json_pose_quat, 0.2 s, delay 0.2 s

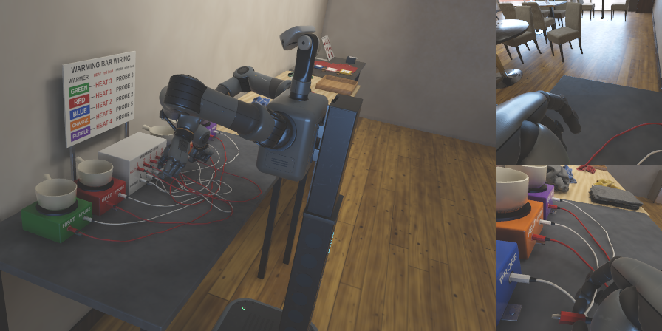R 485 -174 50, 41 -6 -91, -32 -95 -8, 0, tips 17 33 108, 25 54 110, 6 46 63, -14 43 56. L 405 275 196, 45 23 -86, 62 -78 11, 28, tips 17 -16 107, 27 -77 109, 6 -44 75, -13 -40 66. Base. Camera -207 1378 827, 25 -88 -41, -93 -33 13
{"right": {"position": [0.485, -0.174, 0.050], "rotation": [0.004, -0.963, 0.165, -0.213], "gripper": 0.000, "thumb": [0.017, 0.033, 0.108], "index": [0.025, 0.054, 0.110], "middle": [0.006, 0.046, 0.063], "ring": [-0.014, 0.043, 0.056]}, "left": {"position": [0.405, 0.275, 0.196], "rotation": [0.033, -0.906, -0.332, -0.258], "gripper": 0.028, "thumb": [0.017, -0.016, 0.107], "index": [0.027, -0.077, 0.109], "middle": [0.006, -0.044, 0.075], "ring": [-0.013, -0.040, 0.066]}, "base": [0.000, 0.000, 0.000]}

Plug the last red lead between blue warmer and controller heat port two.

{"right": {"position": [0.503, -0.165, 0.035], "rotation": [0.005, -0.963, 0.164, -0.214], "thumb": [0.022, 0.047, 0.102], "index": [0.024, 0.042, 0.102], "middle": [0.006, 0.045, 0.062], "ring": [-0.014, 0.043, 0.057]}, "left": {"position": [0.379, 0.336, 0.189], "rotation": [0.049, -0.884, -0.381, -0.267], "thumb": [0.018, -0.017, 0.107], "ring": [-0.013, -0.040, 0.067]}}
